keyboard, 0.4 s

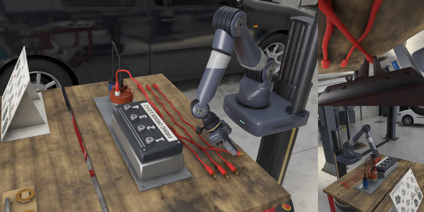R 323 750 1003, 66 71 -23, 33 -1 94, 15. Base. Camera 779, 2 49 87, 100 -3 0

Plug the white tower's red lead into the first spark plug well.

> a13 r58 s4 i2 q2 j12 x14
